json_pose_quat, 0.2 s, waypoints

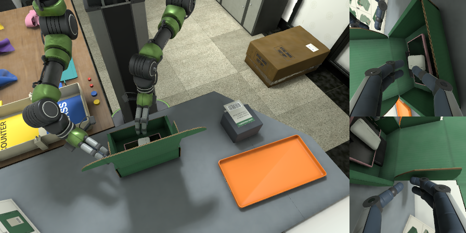R 517 -174 138, 68 63 -37, 39 12 91, 14, tips 0 -17 146, 12 13 145, -12 15 146. L 429 -38 98, 73 -34 -60, -54 26 -80, 16, tips 0 17 146, 12 -16 147, -12 -15 146. Base. Camera 861 -57 821, -52 18 -84, 32 95 0
{"right": {"position": [0.517, -0.174, 0.138], "rotation": [0.181, 0.397, 0.727, 0.530], "gripper": 0.014, "thumb": [0.000, -0.017, 0.146], "index": [0.012, 0.013, 0.145], "middle": [-0.012, 0.015, 0.146]}, "left": {"position": [0.429, -0.038, 0.098], "rotation": [0.241, -0.477, 0.755, -0.379], "gripper": 0.016, "thumb": [0.000, 0.017, 0.146], "index": [0.012, -0.016, 0.147], "middle": [-0.012, -0.015, 0.146]}, "base": [0.000, 0.000, 0.000]}

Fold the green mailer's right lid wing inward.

{"right": {"position": [0.548, -0.138, 0.140], "rotation": [0.176, 0.390, 0.726, 0.539], "gripper": 0.016, "thumb": [0.000, -0.018, 0.146], "index": [0.012, 0.016, 0.146], "middle": [-0.012, 0.016, 0.147]}, "left": {"position": [0.430, -0.036, 0.084], "rotation": [0.252, -0.472, 0.744, -0.400], "gripper": 0.031, "thumb": [0.000, 0.032, 0.148], "index": [0.012, -0.015, 0.147]}, "base": [0.000, 0.000, 0.001]}
